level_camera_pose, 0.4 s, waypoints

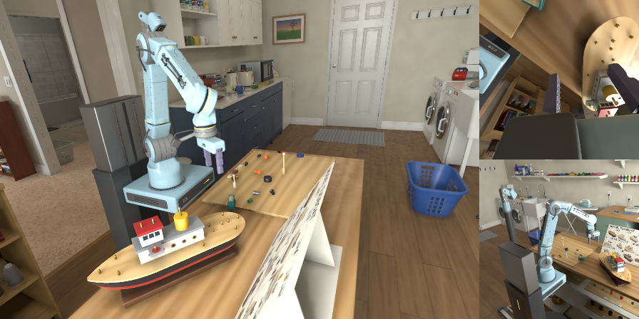R -115 324 764, 1 100 0, 56 -1 -83, 63. Base. Camera 1390, -2 39 92, 100 6 0
R471581441501600500556499417063 B500500500

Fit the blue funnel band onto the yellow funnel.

R493584472501600500559499419053
